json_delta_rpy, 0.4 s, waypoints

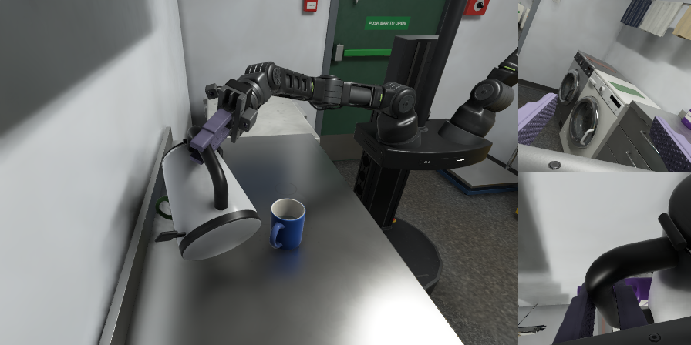R 560 -877 286, 81 -54 -23, -35 -12 -93, 23. L 522 212 183, 86 -50 -7, -46 -84 28, 110. Camera 998 -845 513, -83 13 -53, 15 99 1

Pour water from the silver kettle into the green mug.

{"right": {"position": {"x": -27.7, "y": -19.2, "z": -2.3}, "rotation": {"roll": 2.9, "pitch": -7.3, "yaw": -0.1}, "grip": 0.00}, "left": {"position": {"x": -0.5, "y": -0.1, "z": 0.3}, "rotation": {"roll": -0.1, "pitch": -0.1, "yaw": 0.0}}}
